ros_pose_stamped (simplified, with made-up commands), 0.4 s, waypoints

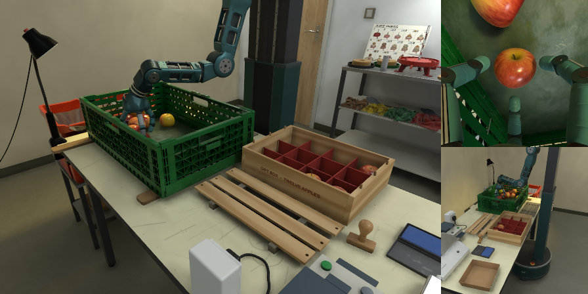R 467 -141 94, -1 0 -100, -68 73 0, 76, tips 0 -47 153, 40 23 152, -40 23 152. Base. Camera 893 797 532, -59 -67 -45, -75 67 0
pose: {position: {x: 0.4669, y: -0.1409, z: 0.0936}, orientation: {x: 0.367, y: -0.930, z: -0.001, w: 0.003}}
gripper: {position: 0.0764}
thumb: {thumb_x: 0.0000, thumb_y: -0.0465, thumb_z: 0.1528}
index: {index_x: 0.0403, index_y: 0.0233, index_z: 0.1525}
middle: {middle_x: -0.0402, middle_y: 0.0232, middle_z: 0.1523}
base: {forward: 0.0000, left: 0.0000, turn_left: 0.000}

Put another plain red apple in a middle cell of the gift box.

pose: {position: {x: 0.4666, y: -0.1412, z: 0.0678}, orientation: {x: 0.367, y: -0.930, z: 0.000, w: 0.001}}
gripper: {position: 0.0760}
thumb: {thumb_x: 0.0000, thumb_y: -0.0465, thumb_z: 0.1529}
index: {index_x: 0.0407, index_y: 0.0233, index_z: 0.1525}
middle: {middle_x: -0.0397, middle_y: 0.0235, middle_z: 0.1523}
base: {forward: -0.0001, left: 0.0000, turn_left: 0.000}
